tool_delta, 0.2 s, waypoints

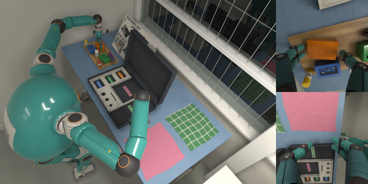R 71 953 512, 0 100 1, -83 1 -55, 50, tips 0 -34 145, 12 33 147, -12 33 147. L -248 1084 1313, -1 100 1, 28 1 -96, 95, tips 0 57 145, 12 -55 147, -12 -55 147. Base. Camera 1129, 6 80 60, 100 -7 0

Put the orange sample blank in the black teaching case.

R500500500500500500501t500499500i500500500m500500500 L500500508500500498495t500495500i500504500m500504500 B500500500
